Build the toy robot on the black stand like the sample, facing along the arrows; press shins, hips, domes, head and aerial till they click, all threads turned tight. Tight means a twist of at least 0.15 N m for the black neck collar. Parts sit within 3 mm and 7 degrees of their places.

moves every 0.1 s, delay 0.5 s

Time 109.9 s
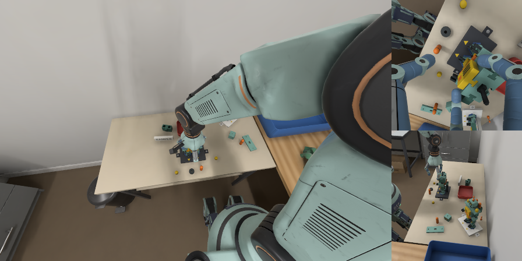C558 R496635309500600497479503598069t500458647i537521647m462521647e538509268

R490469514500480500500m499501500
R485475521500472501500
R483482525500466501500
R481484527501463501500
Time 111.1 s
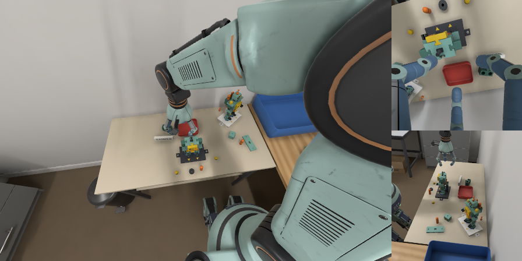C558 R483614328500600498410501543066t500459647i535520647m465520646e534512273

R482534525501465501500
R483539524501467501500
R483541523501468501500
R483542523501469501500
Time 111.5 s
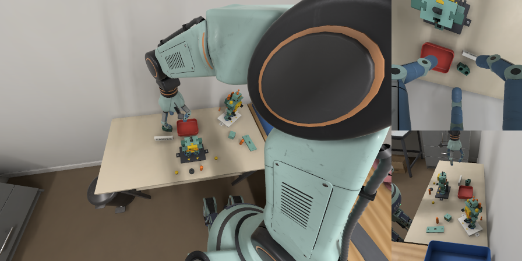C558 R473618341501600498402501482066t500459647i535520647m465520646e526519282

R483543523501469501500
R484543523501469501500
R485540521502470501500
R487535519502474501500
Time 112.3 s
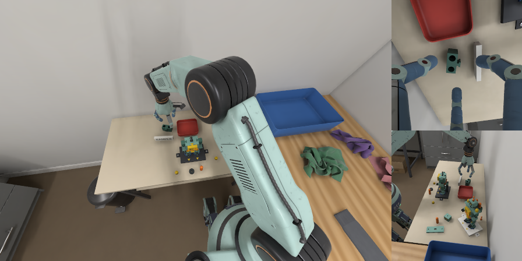C558 R458652361501600499461499408066t500459647i535520647m465520646e508548303

hold
hold
hold
R501506499t500494500i505503500m494503501
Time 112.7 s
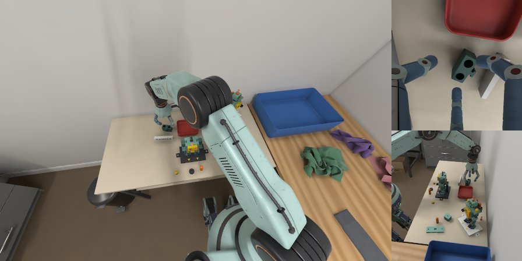C558 R455661366501600500482500402066t500459647i535520647m465520646e505558307

R501513499
R500514500m495503500
R500511500
R500507500
hold
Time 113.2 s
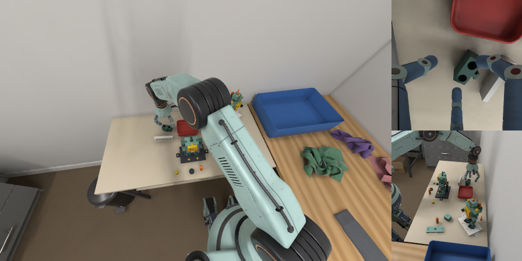C558 R455662366500600500483500401066t500459647i535520647m465520646e505558307

hold
hold
Ri495497501m505497501
Ri497498502m503498502
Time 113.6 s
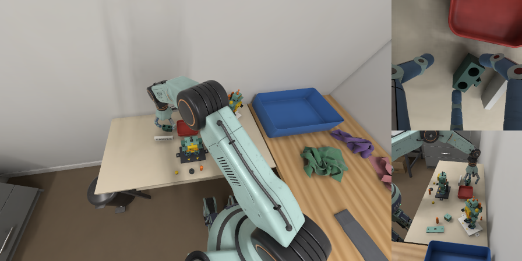C558 R455667366500600500483500401077t500453647i540523647m459523647e504561308

Ri497498502m503498502
Ri497498502m503498502
Ri497498502m503498502
Ri497498502m503498502
Ri496498501m504498501
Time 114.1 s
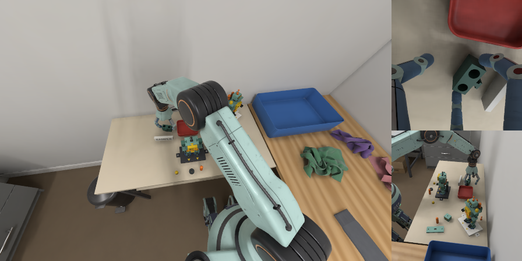C558 R455667366500600500483500401073t500453647i537522648m462522648e504561308

Ri496499501m504499501
Ri496499501m504499501
Ri495500501
Ri494499501m505500501
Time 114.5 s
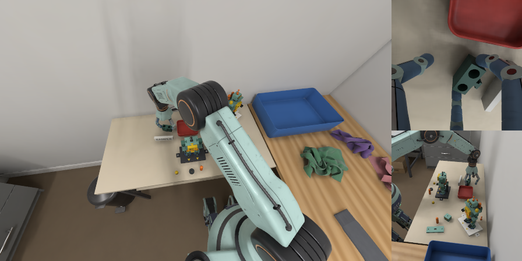C558 R455667366500600500483500401071t500453647i536520651m464520650e504561308

Rm506499500
R500499500
R501491499500499499500
R505481496
R514472488500496500500
R524468480500493500500
R530466475500492500500
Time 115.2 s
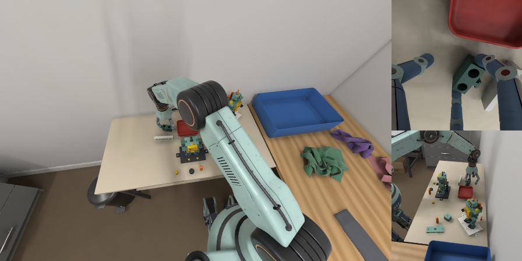C558 R455667366500600500483500401070t500453647i535520653m464520652e504560308

R531467473499492500500
R532467473499491500500
R533467473499491500500
R532467473499491499500
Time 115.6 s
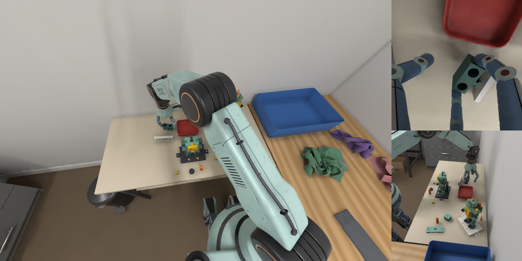C558 R463654360500600501491501400070t500453647i535520653m464520652e509548304

R532468473499491499500
R531469474499491499500
R528472476499492499500
R520487483499494500500
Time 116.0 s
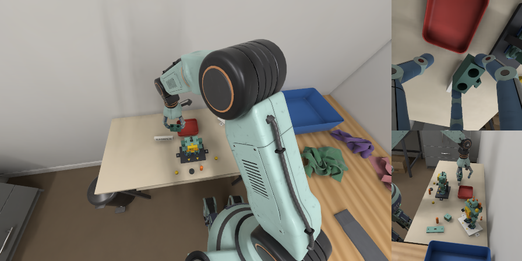C558 R475641350499600501502501400070t500453647i535520653m464520652e521529293

R512502490499497500500
R505505496
hold
R500500500499500499500
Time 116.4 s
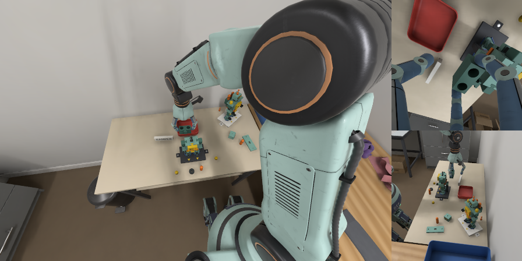C558 R488628339500600501515501401070t500453647i535520653m464520652e532516281

hold
hold
R500500498501500500500
R500501496502500500500
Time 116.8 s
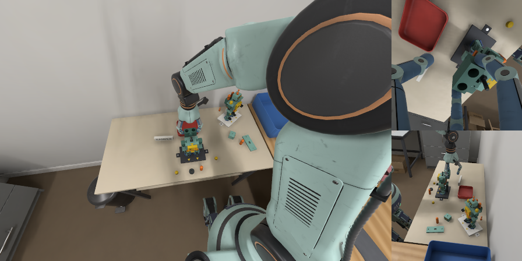C558 R492629336500600500518500402070t500453647i535520653m464520652e534515279

R500501496
hold
R500501500
R500503501
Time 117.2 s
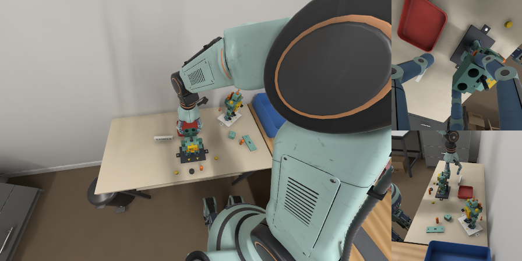C558 R492629336500600500518500402070t500453647i535520653m464520652e534515279

R500504500
R500505500
R500504500
R500504500
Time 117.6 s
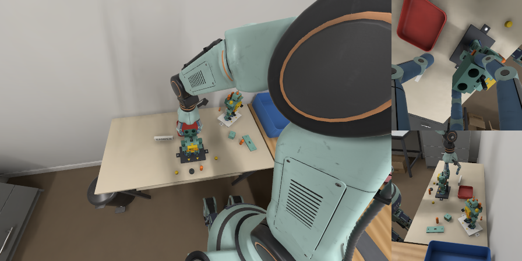C558 R492629335500600501518501402069t500453647i535520653m464520652e534514278

hold
hold
hold
R500506500
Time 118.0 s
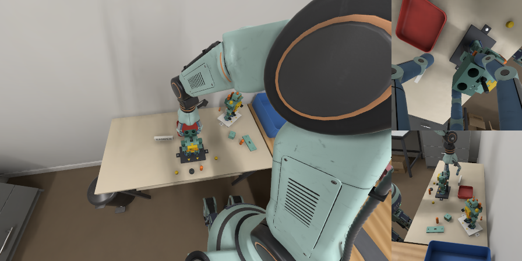C558 R492631335501600501518501402069t500453647i535519653m465520652e533515279

R500512500
R500512500
R500508500
R500504500
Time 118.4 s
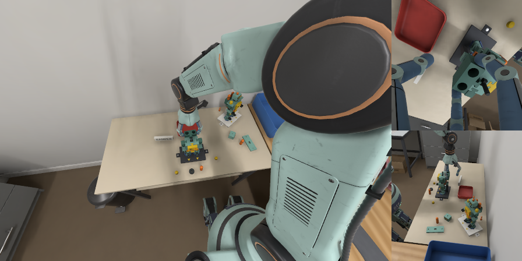C558 R492632335501600501518501402069t500453647i535519653m465520652e533515279

hold
hold
Ri497500500m503500500
Ri500500501m501500500
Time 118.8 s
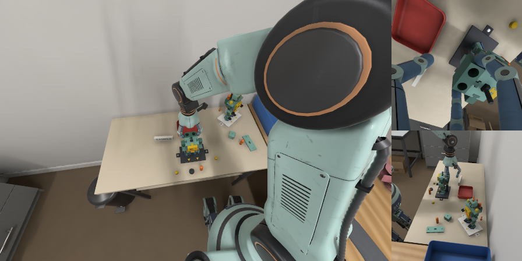C558 R492636335501600501518501402069t500453647i535519653m465520652e532516281

Rt500498500i502501500m498501500
Rt500495500i503502499m496502499
Rt500489500i508506495m490506496
Rt500489500i513508494m489507495
Rt500496500i507505495m494504496
Rt500503500i501501497m500500498
Rt500508500i497498499m503498499
Rt500509500i497498500m503498500
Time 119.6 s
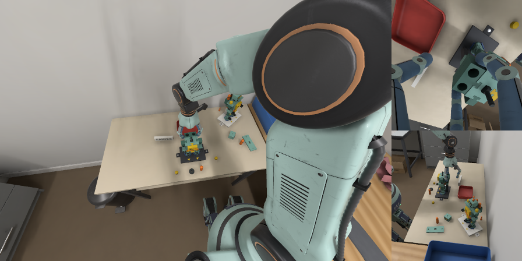C558 R492636335500600501518501402083t500446647i540523651m459523650e532517281

Rm502499500
Ri498499500m502499500
hold
hold
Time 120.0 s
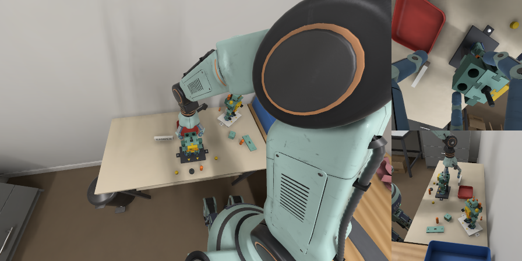C558 R492636335500600501518501402086t500448647i544525647m457525647e532517281

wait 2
R501491500500501500500
R503481500500503500500
R511474501499511500500
R521473501498520499500
R530482502498529499500
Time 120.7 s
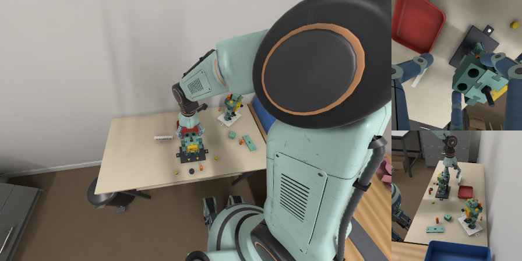C558 R492636335500600501518501402080t500453647i542524647m459524647e532517281

R534495502498534498500
R536504503497536498500
R537507503497537497500
R537509502497537497500
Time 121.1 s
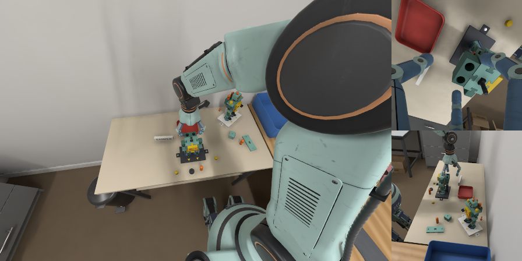C558 R495628335501600500506500400080t500453647i542524647m459524647e536513277

R537510502498537496500
R537511503498536496500
R537512503498537495500
R536513502499536495500
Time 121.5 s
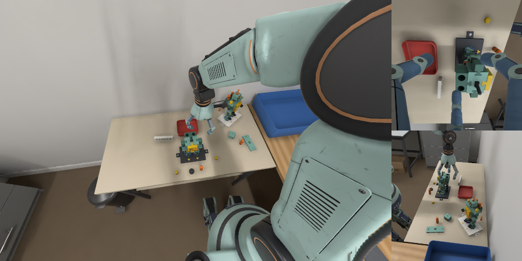C558 R512626337502600495450497414080t500453647i542524647m459524647e541512276

R537514502499536495500
R537516503498536494500
R537518504498536494500
R536519503499536493500
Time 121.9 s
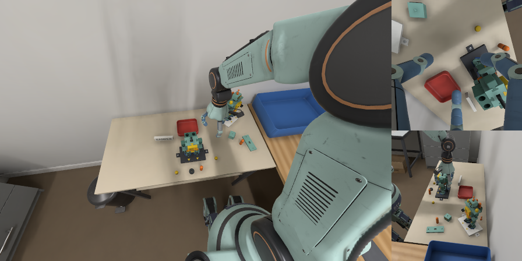C558 R527630338503600491414498448080t500453647i542524647m459524647e545513279

R537521502500536493500
R537522502500536492500
R537523503499536492500
R537523503499536492500
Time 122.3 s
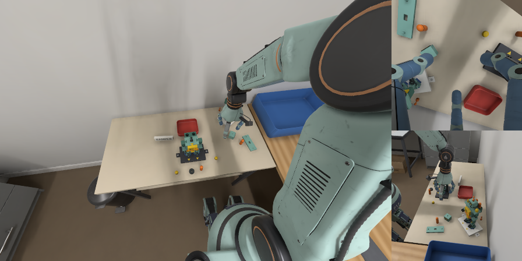C558 R545638339505599486401506508080t500453647i542524647m459524647e549516285

R536522503500535492500
R533522502500532492500
R529522502500528492500
R519519501500518494500
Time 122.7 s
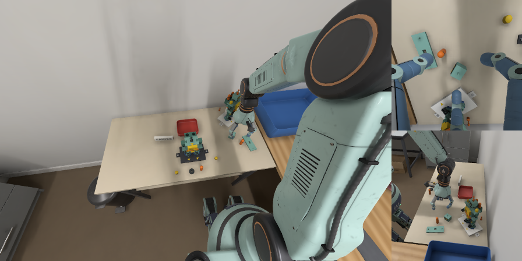C558 R561648340506598481421516559080t500453647i542524647m459524647e554521293

R509516501500509497500
R503510500
hold
hold
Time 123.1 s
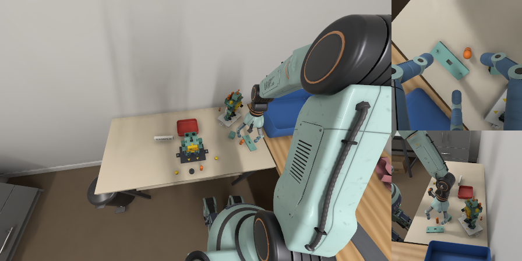C558 R576658341507597477460524589080t500453647i542524647m459524647e561529301

hold
R500509500t500505500i495498500m504498500
R500518500
R500520501t500505500i496498500m504498500
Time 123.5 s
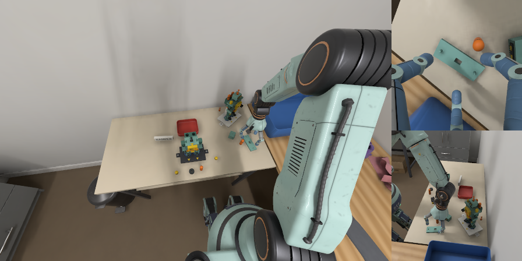C558 R578662341508597477468525592080t500453647i542524647m459524647e562532304

R500517501t500503499i496497499m504498499
R500510500t500508499i491494498m510494498
Rt500501500i499499500m501499500
Rt500498500
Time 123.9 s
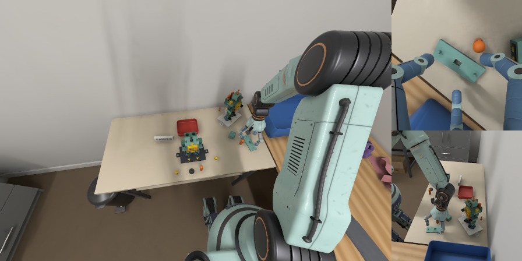C558 R578667341508597476468525591072t500457647i538522647m462522647e563534306

R500500500
Rt500507501
Rt500506501i501501500
Rt500506501
